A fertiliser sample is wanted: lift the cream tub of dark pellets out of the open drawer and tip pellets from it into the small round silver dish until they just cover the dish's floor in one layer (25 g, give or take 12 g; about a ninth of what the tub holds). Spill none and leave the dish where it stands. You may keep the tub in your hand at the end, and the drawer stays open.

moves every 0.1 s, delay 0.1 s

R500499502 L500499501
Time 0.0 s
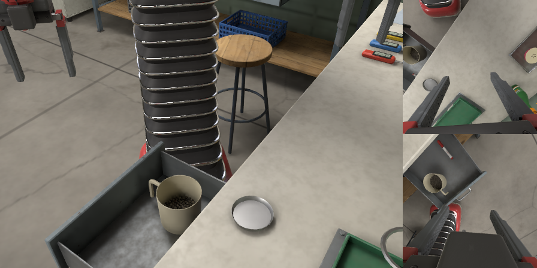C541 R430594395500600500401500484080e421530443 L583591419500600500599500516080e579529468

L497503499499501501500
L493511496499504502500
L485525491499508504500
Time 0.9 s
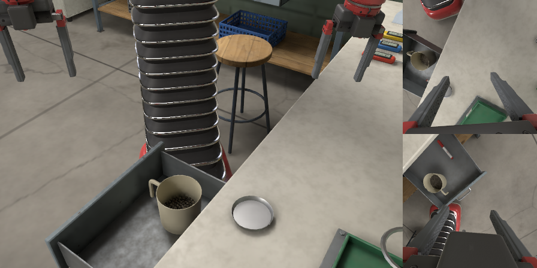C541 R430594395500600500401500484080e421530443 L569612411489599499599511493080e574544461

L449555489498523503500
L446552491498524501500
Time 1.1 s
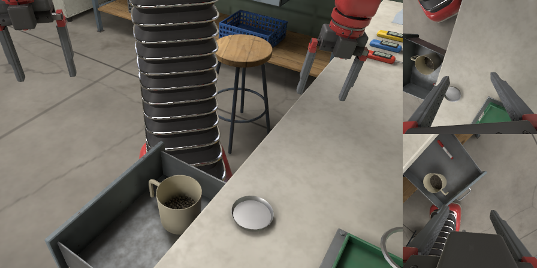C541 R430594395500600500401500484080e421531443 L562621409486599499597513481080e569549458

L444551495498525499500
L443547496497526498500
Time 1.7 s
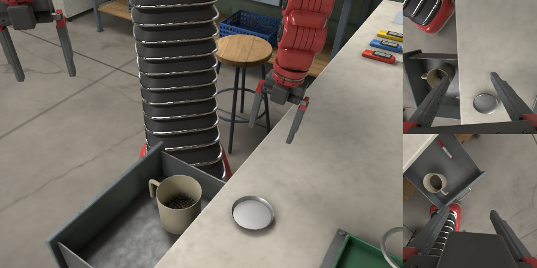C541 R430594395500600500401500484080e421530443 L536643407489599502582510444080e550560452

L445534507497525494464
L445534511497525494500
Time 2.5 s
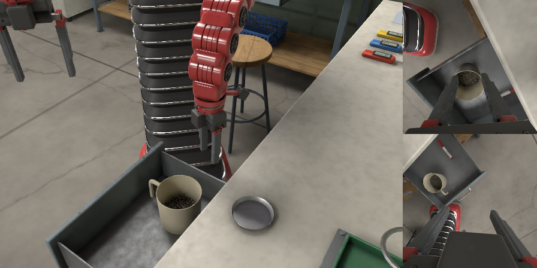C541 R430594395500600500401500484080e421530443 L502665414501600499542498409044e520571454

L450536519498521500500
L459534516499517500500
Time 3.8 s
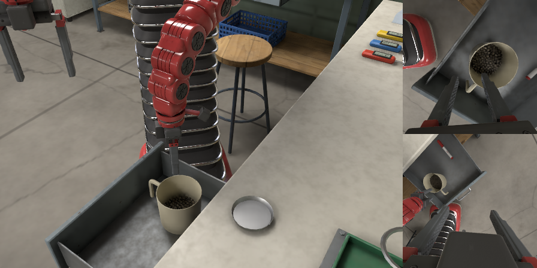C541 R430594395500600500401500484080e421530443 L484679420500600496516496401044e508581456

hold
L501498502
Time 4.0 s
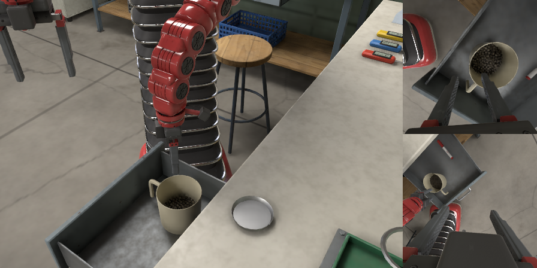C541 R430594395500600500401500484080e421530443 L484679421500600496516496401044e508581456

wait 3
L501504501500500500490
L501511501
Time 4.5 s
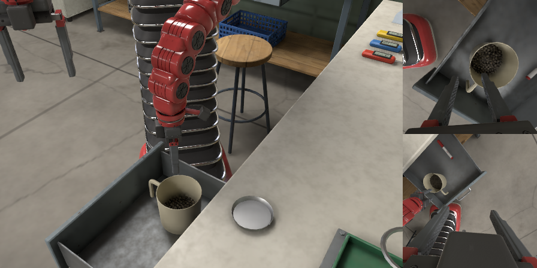C541 R430594395500600500401500484080e421530443 L484679421500600496516496401044e508581456

L500524500
L499534500
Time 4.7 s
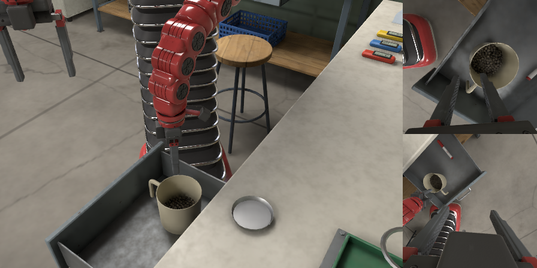C541 R430594395500600500401500484080e421530443 L484681421500600496516496401034e507583456

L501541498
L501542500
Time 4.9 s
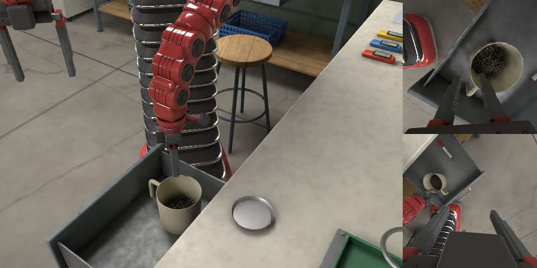C541 R430594395500600500401500484080e421530443 L483686420500600497516497401034e506590457

L503534501
L503524501498500499466
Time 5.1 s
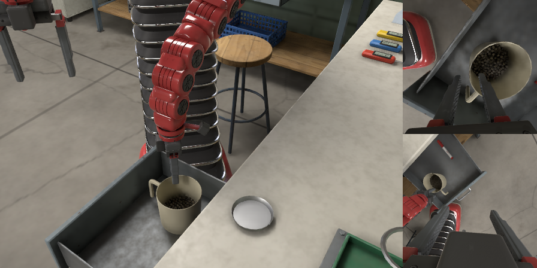C541 R430594395500600500401500484080e421530443 L483693420500600497516497401034e504598458

L503512499
L502507501
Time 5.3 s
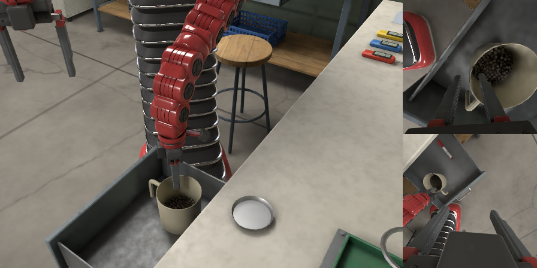C541 R430594395500600500401500484080e421530443 L484696420501600496516496401030e504601459

hold
hold
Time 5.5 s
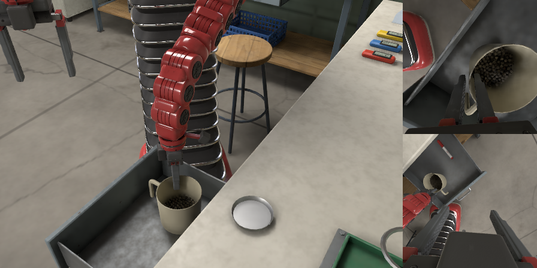C541 R430594395500600500401500484080e421530443 L484698420501600496516496401004e504601460

hold
hold
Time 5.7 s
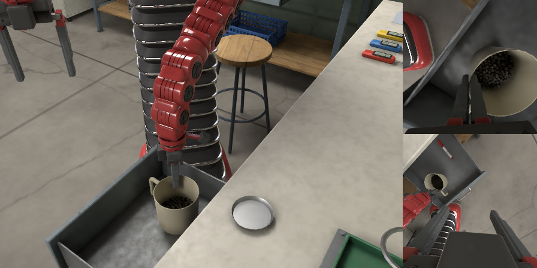C541 R430594395500600500401500484080e421530443 L484698420501600495516495401003e504601460

hold
hold
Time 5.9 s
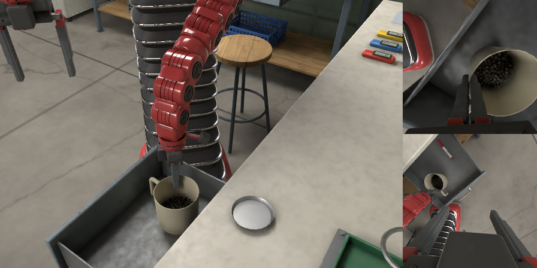C541 R430594395500600500401500484080e421530443 L484698420501600495516495401003e504601460

L501499502
L501492502
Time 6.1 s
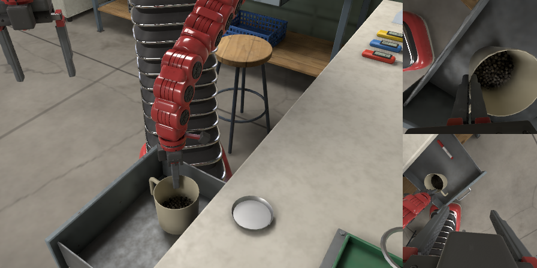C541 R430594395500600500401500484080e421530443 L484698420501600495516495401003e504601460

L502481501501500500500
R501498501 L501462500e510470494
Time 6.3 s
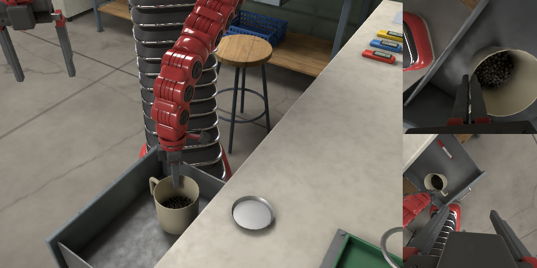C541 R430594394500600500401500484080e421530443 L484697420501600496516496401003e504600459

L502446499500502500500
L504440496499507499500
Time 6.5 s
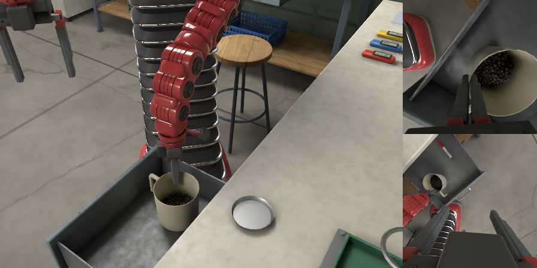C541 R430594394500600500401500484080e421530443 L484690420501600497516497401003e506594458

L508441493499515497500
L510449491500521496500
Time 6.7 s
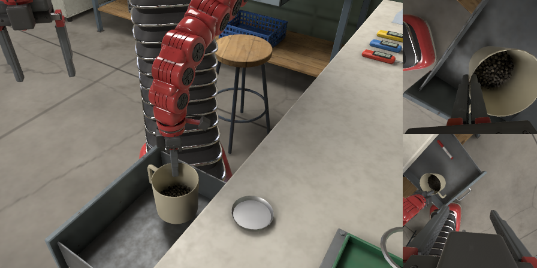C541 R430594395500600500401500484080e421530443 L485681419502600496510496401003e508586457

L510453488500524496500
L510457487500525496500
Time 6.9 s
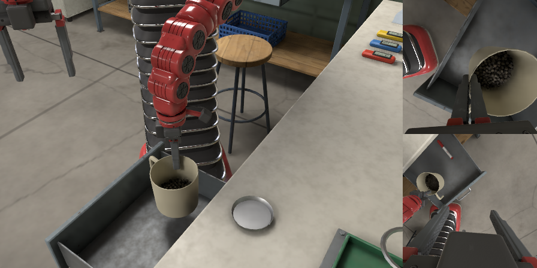C541 R430594394500600500401500484080e421530443 L486674417503600496498496400003e508581456

R501499502 L510459484499526496500
L511461483499526496500
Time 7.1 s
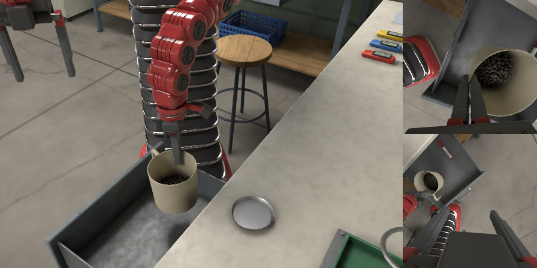C541 R430594394500600500401500484080e421530443 L487668415505600495484496401003e509576455

L512463482499526497500
L512463480498526497500
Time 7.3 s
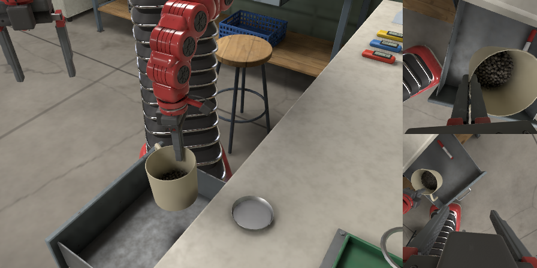C541 R430594395500600500401500484080e421530443 L489662412506600495470497405003e509573454

L513462479497525497500
L515463478497525497500
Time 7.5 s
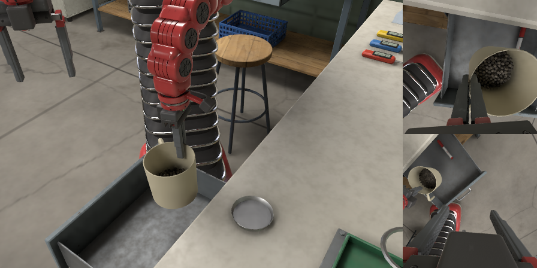C541 R430594394500600500401500484080e421530443 L491657408507600493457496410003e510569453

L517464477497525496500
R501498502 L522464474497525496500
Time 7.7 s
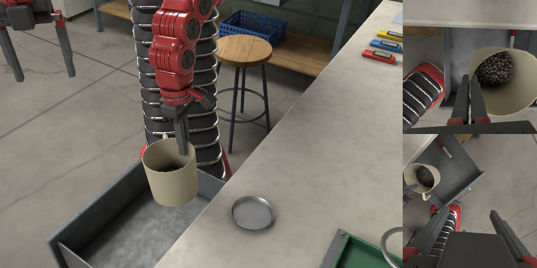C541 R430594395500600500401500484080e421530443 L493652405507599491446496416003e512566452

L526464471496525495500
L535464467495525495500
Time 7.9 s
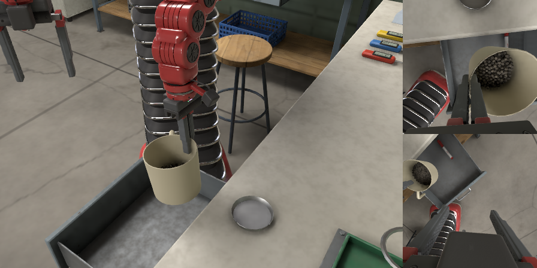C541 R430594394500600500401500484080e421530443 L496646400508599488435497424003e513562451

L543466464494525494500
L553469461494524492500
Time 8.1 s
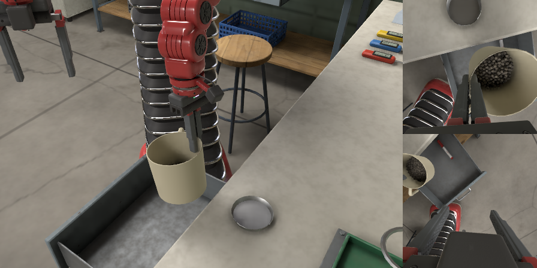C541 R430594394500600500401500484080e421530443 L502642395509598485425497434003e516559449

L558472460493523491500
L561474461493522489500e524494489
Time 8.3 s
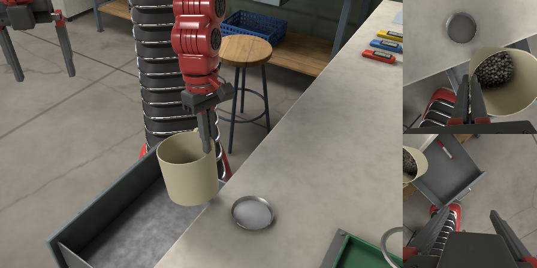C541 R430594394500600500401500484080e421530443 L510637388512597480417498444003e520556447

Re502499498 L562477463493521487500e524501491
Re502499499 L562480465493519485500e519501491
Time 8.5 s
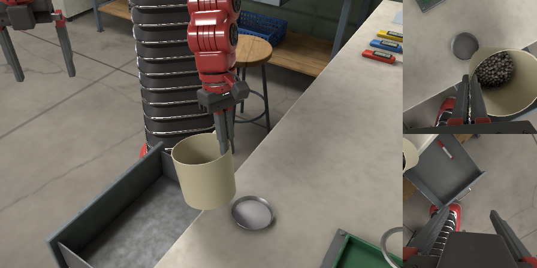C541 R430594394500600500401500484080e421530443 L519634382515596476411502453003e523556446

L560481466493518483500
L556483468492516481500
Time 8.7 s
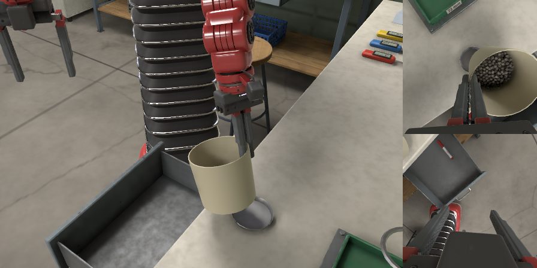C541 R430594394500600500401500484080e421530443 L529632376520593471408508462003e526555444

L549486471492515480500
L543492476493513479500
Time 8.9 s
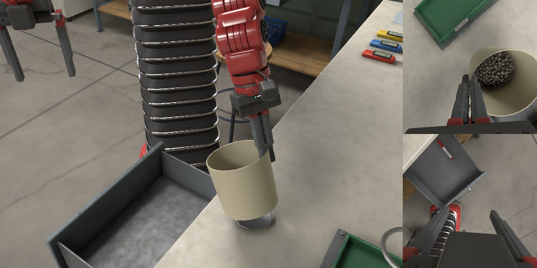C541 R430594394500600500401500484080e421530443 L537630371527590465406517469003e527554443

L537493477492512478500
L531496480492510477500
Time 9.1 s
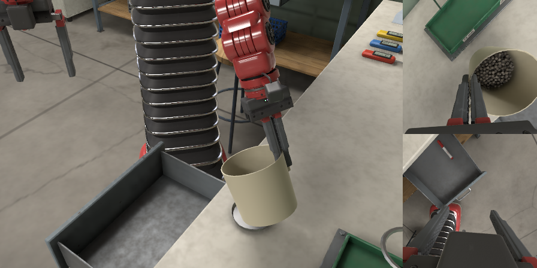C541 R430594394500600500401500484080e421530443 L543629367534585460407526475003e526555443

L525497482491509476500
L518498486490506476500
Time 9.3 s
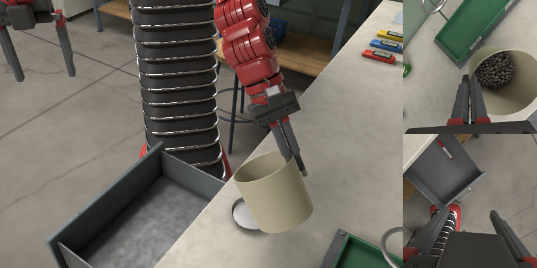C541 R430594394500600500401500484080e421530443 L548628364543578455410537478003e525558443

L511497489489505477500
L505494492488504479500
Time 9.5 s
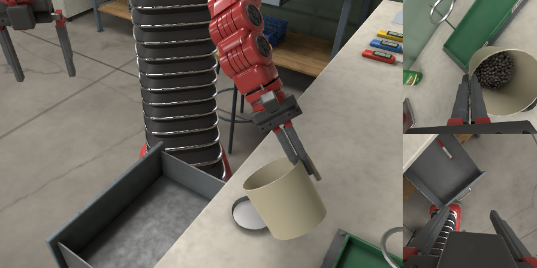C541 R430594394500600500401500484080e421530443 L550629362551570450414547479003e523564444

L501493495489503482500
L499494499491502486500
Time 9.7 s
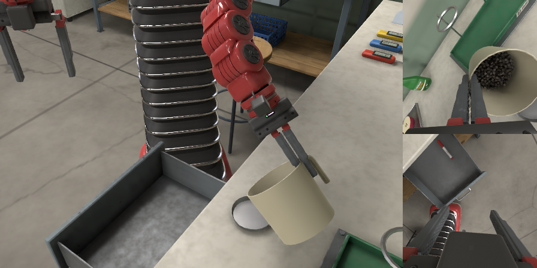C541 R430594394500600500401500484080e421530443 L551628360556561445419554477003e521569445

L499493500493501491500
hold
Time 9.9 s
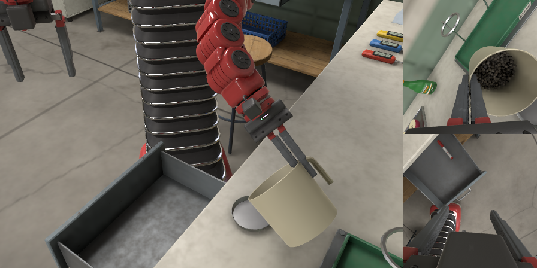C541 R430594394500600500401500484080e421530443 L550627360560555442422558476003e519573447

L501497502497500498500
hold
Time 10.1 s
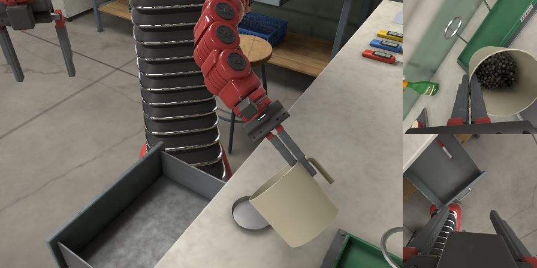C541 R430594394500600500401500484080e421530443 L550627360560554441423559475003e519574447

hold
hold
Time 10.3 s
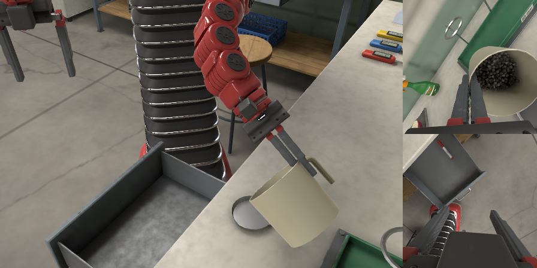C541 R430594394500600500401500484080e421530443 L550627360561553441423559475003e519574447

hold
hold
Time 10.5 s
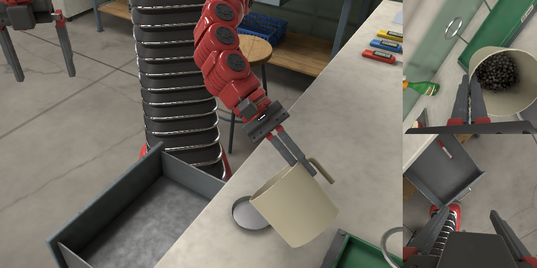C541 R430594394500600500401500484080e421530443 L550627360561553441423559475003e519574447

hold
hold
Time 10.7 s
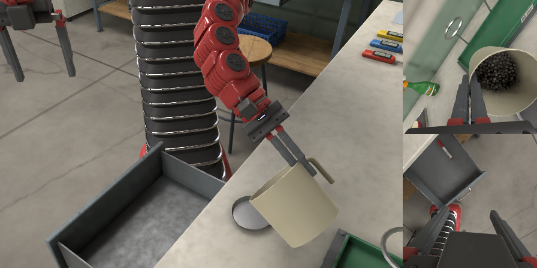C541 R430594394500600500401500484080e421530443 L550627360561553441423559475003e519574447

hold
hold
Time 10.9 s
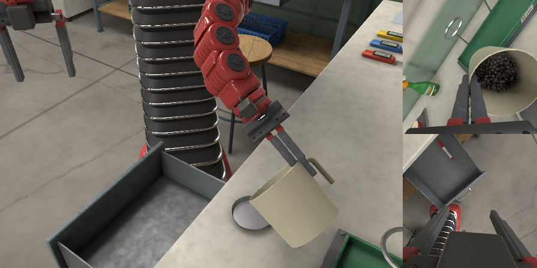C541 R430594394500600500401500484080e421530443 L550627360561553441423559475003e519574447

hold
hold
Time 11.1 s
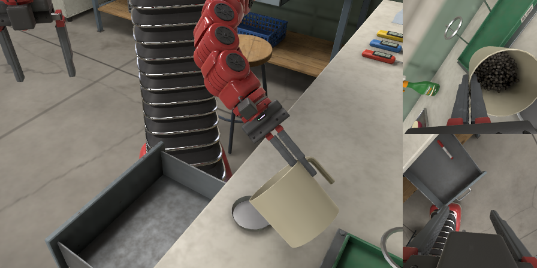C541 R430594394500600500401500484080e421530443 L550627360561553441423559475003e519574447

hold
hold
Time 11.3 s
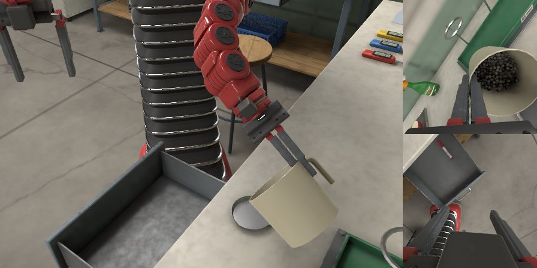C541 R430594394500600500401500484080e421530443 L550627360561553441423559475003e519574447

hold
hold
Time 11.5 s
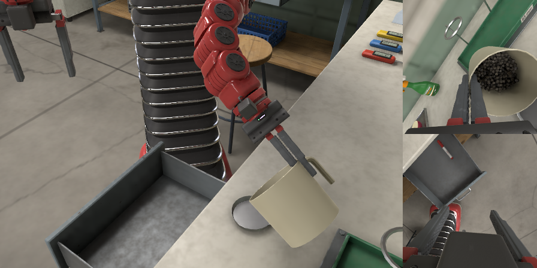C541 R430594394500600500401500484080e421530443 L550627360561553441423559475003e519574447

L499494504496500495500
L497491506492500491500
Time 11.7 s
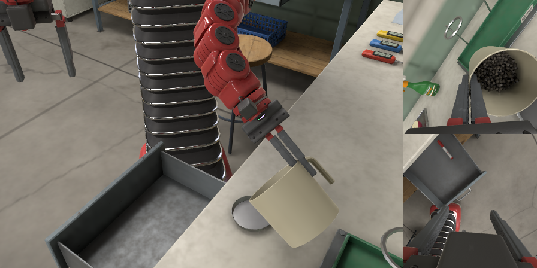C541 R430594394500600500401500484080e421530443 L550627360561552440424560474003e519575448

L494487509488501487500
L492485510486501486500
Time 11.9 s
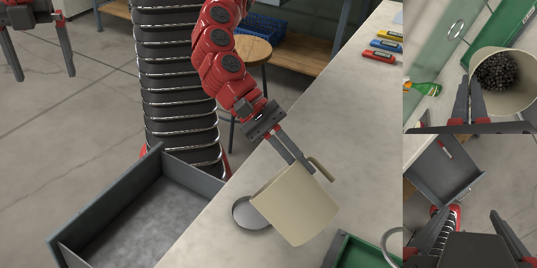C541 R430594394500600500401500484080e421530443 L550625361564545438428563471003e518579450

L490485511486500485500
L490484511486500486500e484533515
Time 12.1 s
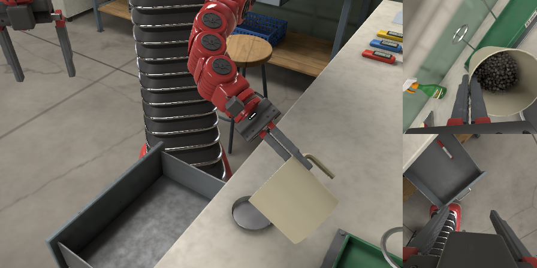C541 R430594395500600500401500484080e421530443 L548623362566536434432566467003e516583453

L490487511487500487500e484533512
L490489510488500488500
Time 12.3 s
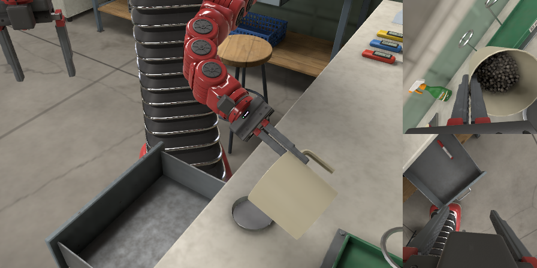C541 R430594395500600500401500484080e421530443 L546622363569527432437568463003e514588456

L492490510489500489500
L493492510491500490500
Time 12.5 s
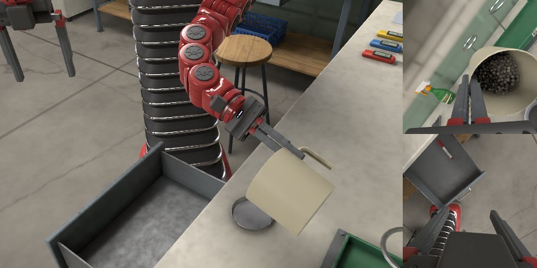C541 R430594394500600500401500484080e421530443 L545621365570518431441569459003e512592458

L494492508492500491500
L495493507493500492500
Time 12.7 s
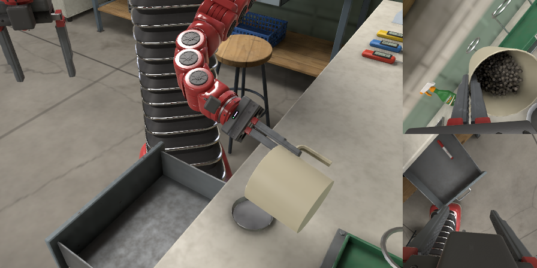C541 R430594394500600500401500484080e421530443 L544619366571512430444570456003e511595459

L496495506494500494500
L496496506495500495500
